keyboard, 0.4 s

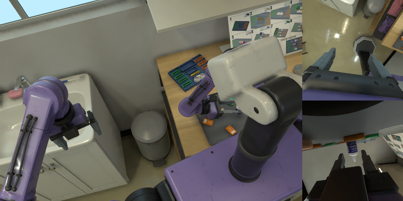R 232 971 598, 95 31 9, -10 0 100, 50. L -295 623 320, 0 100 0, 92 0 40, 94. Base. Camera 1827, -12 82 56, 99 14 0

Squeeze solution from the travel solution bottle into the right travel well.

R> d23 f14 w2
